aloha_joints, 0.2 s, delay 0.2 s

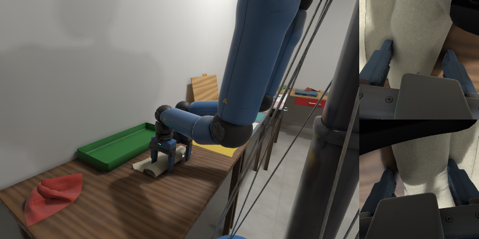R joints -27 2 83 0 -84 -63, 410 -49 13, 3 0 -100, 100 0 3, 76. L joints -23 1 86 -1 -84 -67, 418 77 20, 5 0 -100, -100 -1 -5, 74. Torso joints 776. Base. Camera -2 626 456, 50 -80 -32, -84 -54 4
[-0.401, 0.012, 1.501, -0.020, -1.470, -1.162, 0.79, -0.473, 0.038, 1.451, -0.009, -1.462, -1.098, 0.81, 0.776, 0.000, 0.000, 0.000]

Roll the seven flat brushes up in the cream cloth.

[-0.395, 0.017, 1.498, -0.006, -1.492, -1.172, 0.79, -0.473, 0.038, 1.452, -0.008, -1.464, -1.100, 0.81, 0.776, 0.000, 0.000, 0.000]
